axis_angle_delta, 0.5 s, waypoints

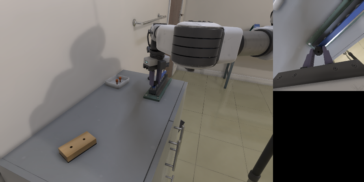R 652 32 78, 0 0 -100, -38 -93 0, 27. Base. Camera 322 676 419, 49 -73 -48, -82 -57 3

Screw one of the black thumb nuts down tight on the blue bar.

rotation: 0.00 0.00 -1.00 1.3; gripper: 4.2
base: 0.0 0.0 0.0
